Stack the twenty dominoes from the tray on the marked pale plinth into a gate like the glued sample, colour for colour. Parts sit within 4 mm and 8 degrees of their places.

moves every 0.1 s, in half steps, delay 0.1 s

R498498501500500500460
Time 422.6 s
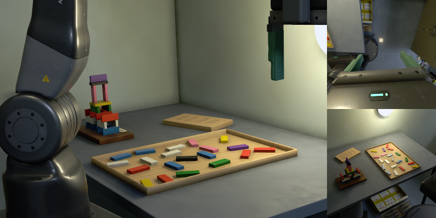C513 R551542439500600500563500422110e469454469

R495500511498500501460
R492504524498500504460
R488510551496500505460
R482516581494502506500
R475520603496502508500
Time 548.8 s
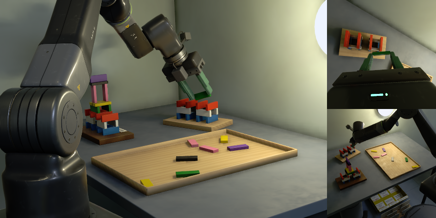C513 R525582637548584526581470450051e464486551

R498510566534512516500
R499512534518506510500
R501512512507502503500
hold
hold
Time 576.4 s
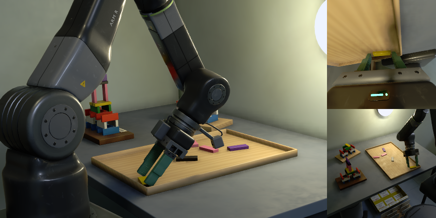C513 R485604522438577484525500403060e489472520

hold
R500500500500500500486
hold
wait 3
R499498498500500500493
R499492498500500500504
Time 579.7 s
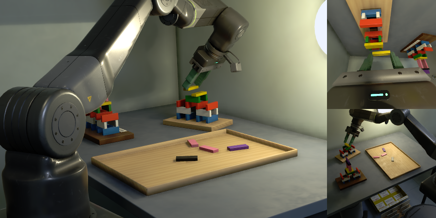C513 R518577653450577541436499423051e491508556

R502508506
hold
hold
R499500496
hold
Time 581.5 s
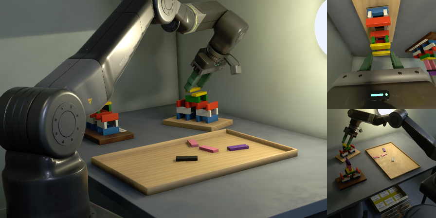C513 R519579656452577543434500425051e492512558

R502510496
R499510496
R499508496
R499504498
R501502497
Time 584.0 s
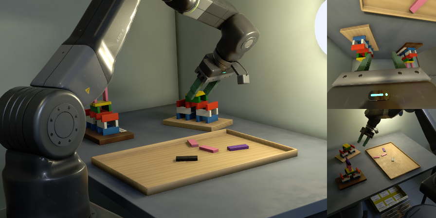C513 R521580621453574548428500430060e492487539

R504534372502506503500
R505540374501506502500
R504546382501506502500
R502550394501506502500
R502550420501504502500
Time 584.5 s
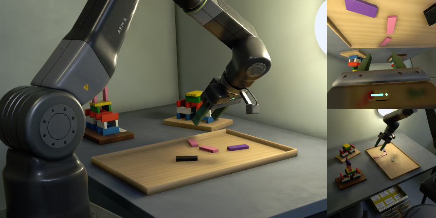C513 R523591588455572553424500435060e496478523

R500546450
R499534477
R499518491
R499506498
hold
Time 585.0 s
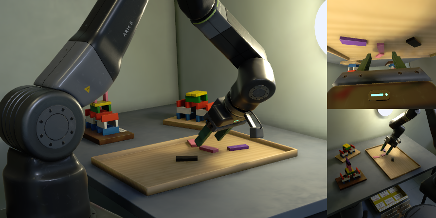C513 R523600578455571554423500436060e502481520

hold
hold
R499498498
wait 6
R498500501
hold
hold
hold
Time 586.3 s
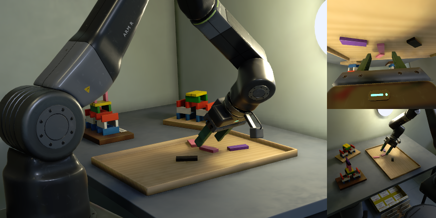C513 R523600578455571554423500436060e502481521

R499506498502502499467
R499512498503504501500
R498514497
R499512498
R497508499
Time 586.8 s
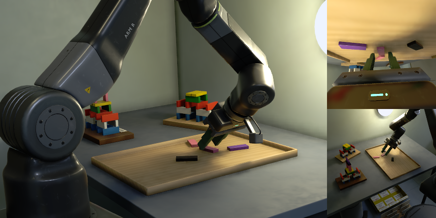C513 R523603578456570556422500438029e504482521

R497504499
R499502498
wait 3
R499498498500500500487
hold
hold
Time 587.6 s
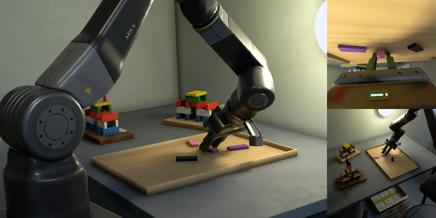C513 R523604578456570556422500438027e504483522

R498498501
hold
hold
R499492498
R499482498500500500494
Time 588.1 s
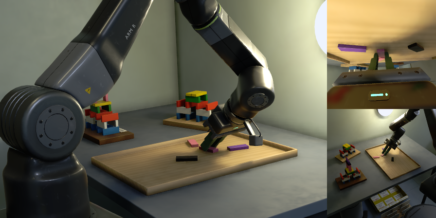C513 R523604578456570556422500438019e504483522

R498468504501498494500
R498454516504494488500
R500444536511486473500
R501440564517478453500
R499440585520470439500
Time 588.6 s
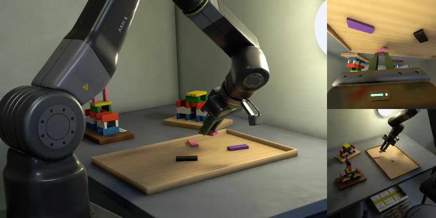C513 R524593584462573557428516432019e497477520

R500446594520466432500
R502454597516464430500
R502460597512462427500
R502466597506462426500
R504468596501462425500
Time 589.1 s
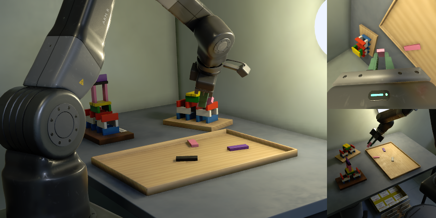C513 R524581608489579560474556422019e480471524

R502472594496462428500
R503476592491464432500
R502480587489466436500
R501482581488468438500
R501486578485470441500
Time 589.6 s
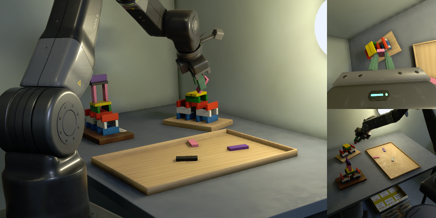C513 R524573636523578558545545423019e469475536

R501490578480472441500
R503496570480476448500
R503504555482480459500
R503508534487488473500
R502510513494494487500
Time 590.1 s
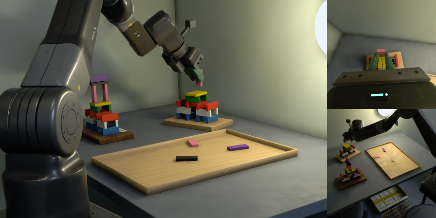C513 R524573655545571553574504433019e465485550

R501506502
hold
R501500497500500500500
hold
R499498496
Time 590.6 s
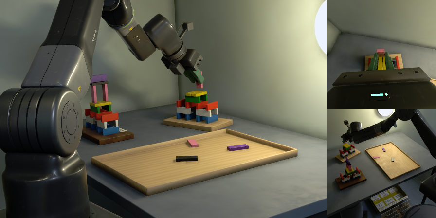C513 R524574657547571553575500434019e465488552

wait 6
R501496497
hold
hold
R499498496
hold
hold
R499502496
R498508494500502500500
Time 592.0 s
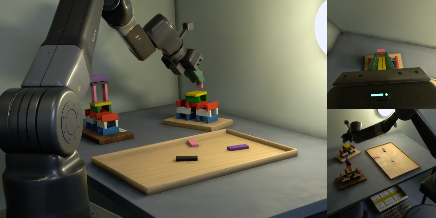C513 R524574656547571553575500434019e465488552

R499510496
R499506498
R499504498
hold
hold
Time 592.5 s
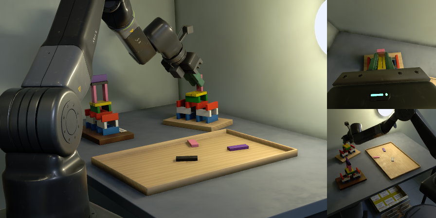C513 R524576656547571553575500433019e465489552

hold
R499498496500500500510
R499498496500500500509
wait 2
R499490498
R499476498
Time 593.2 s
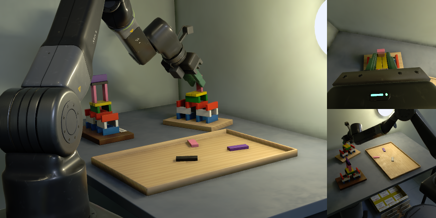C513 R524577656547571553575500433028e465489552

R501462497
R501452497
R499454484492498498500
R496466464473494496500
R492486441455490496500
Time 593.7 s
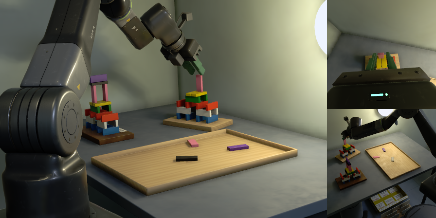C513 R524566654547573550575496434028e464485549

R488506424440486499500
R486518413433484501500
R485526409431482505500
R485530409430480510500
R486532411431480515500
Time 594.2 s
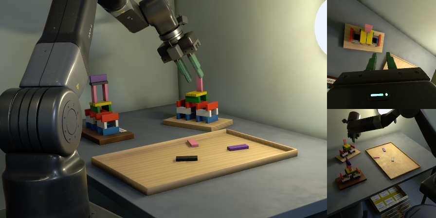C513 R521569635543589513583466455028e462483548

R488536410433480518500
R487540408434478524500
R487546408437480527500
R488552410439482531500
R489558414443484533500
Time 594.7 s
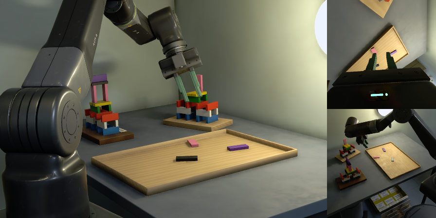C513 R517581609527588460596470500028e465492555

R489564421448486534500
R489564436459490529500
R493558457474494522500
R498544475486496512500
R499526488
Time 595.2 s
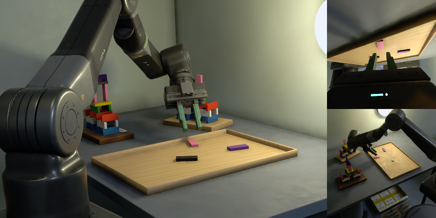C513 R515598593512572431599499516028e471506563

R499510496498500501500
hold
hold
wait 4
R499506498
R499514498502500499500
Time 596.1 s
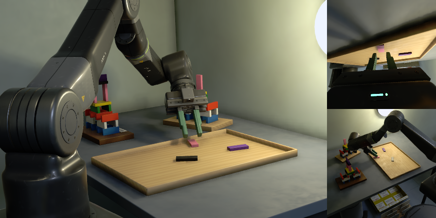C513 R515600592511571430599500516028e472508565

R499516498
R501514497
R501510497
hold
hold
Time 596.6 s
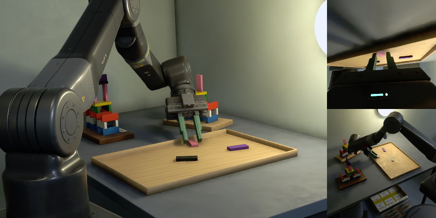C513 R515604592512571431599500516028e472510566

hold
R499500498500500500486
hold
hold
hold
hold
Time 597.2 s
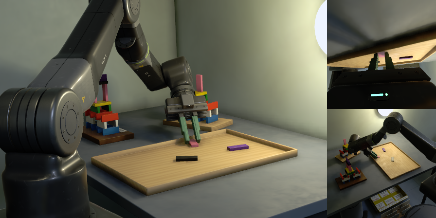C513 R515604592512571430599500516019e472511566

hold
R501490497500500500494
R501480497
R501466502503500498500
R499452510509502492500
R500442529521506481500
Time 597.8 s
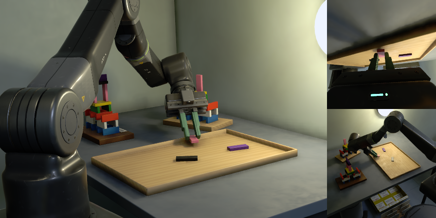C513 R515600592512571431599499516018e471508565

R504436553540510469500
R505436569553514465500
R505442576561518465500
R507452579563522465500
R507460579567522470500
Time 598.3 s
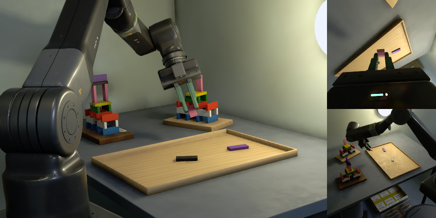C513 R516586606525586456596473502018e465493556

R505464580568522476500
R504466582572522481500
R505470580572522486500
R505474580573520490500
R505480576570518494500
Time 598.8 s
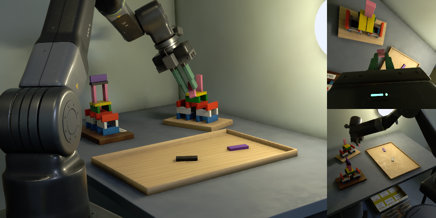C513 R517575631543590512583466455018e460482547

R505488569567516499500
R506496556554510502500
R504504538538506503500
R502510521521504503500
R499512506510500501500
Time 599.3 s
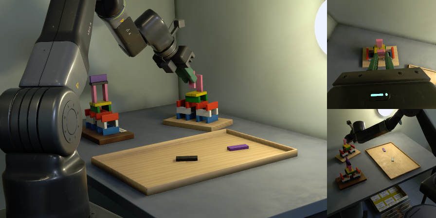C513 R518572648547573550575496434018e462482547

R500508500
hold
hold
hold
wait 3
R499502496501502502500
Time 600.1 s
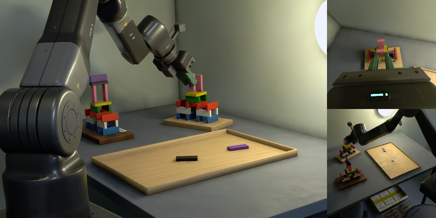C513 R518574649547571553575500434018e463483547

R498506494
R499506496
R501504497
R501504497
hold
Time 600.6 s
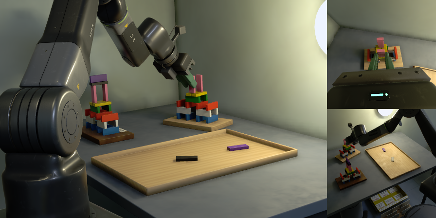C513 R518576649547571553574500433018e463483548

hold
hold
R499498498500500500510
R499498498500500500509
hold
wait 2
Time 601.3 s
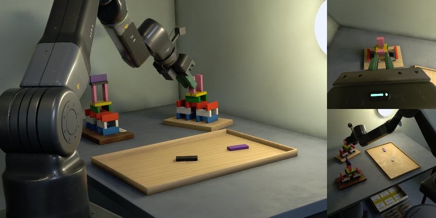C513 R518577649547571553574500433026e463483548

hold
R501490497
R501478497
R499464496
R498454497
R497456478498504501500
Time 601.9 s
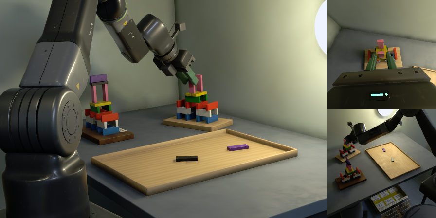C513 R518572649547571553574500433027e462482546

R495468446496514505500
R492486412493526507500
R488504388492532510500
R486518377492536510500
R488526373491536511500
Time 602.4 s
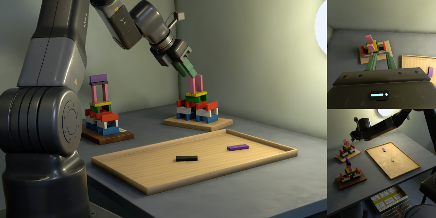C513 R516567632551576541562501422027e459472536

R487532375492536513500
R487534375494536513500
R488538376494536513500
R489542378494536513500
R487546379496536512500
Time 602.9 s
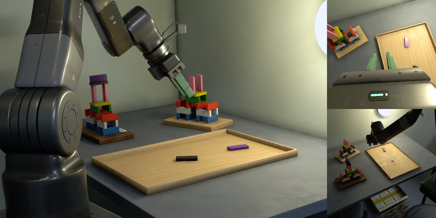C513 R513575598552583519533501406027e457465525

R488550381497534514500
R488558388497532514500
R489562400498530511500
R492562419498524508500
R494558444500516507500
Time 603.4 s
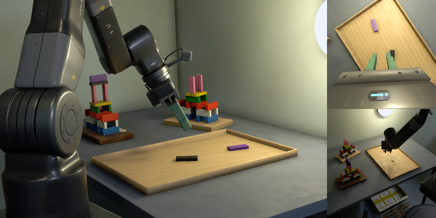C513 R511590568545589501502500400027e459463522

R496544469501508504500
R498524487
R499510496500502500500
R499502498
hold
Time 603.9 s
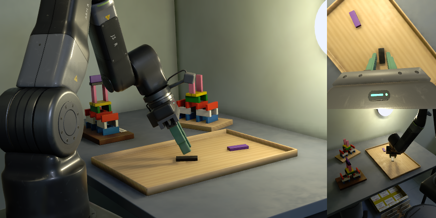C513 R510601560542591498494500400027e463466526

hold
hold
hold
hold
R500500500
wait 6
R501508497500498500500
R501514497
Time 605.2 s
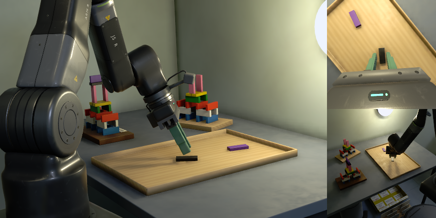C513 R510601560542591498494500400027e463467526

R501516497500498500500
R501514497
R499508498
R499504498
R499502498
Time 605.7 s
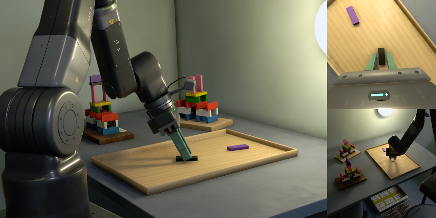C513 R510605560542591498495500400027e465469529

hold
hold
R499498498500500500486
hold
hold
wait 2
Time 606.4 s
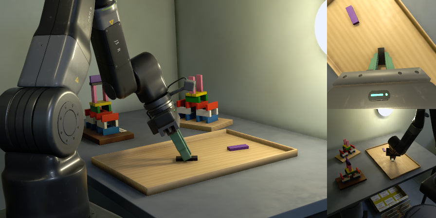C513 R510605560542591498495500400019e465469529

hold
R502498499500500500494
R502488499
R500474500
R500460507500498500500
R503448519500494500500
R508436548500486500500
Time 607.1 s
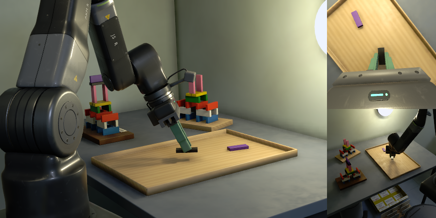C513 R510598561542591498496500400019e463466526

R509428575500478500500
R512432595500474500500
R515438603499472498500
R517444609501470497500
R516450612502470499500
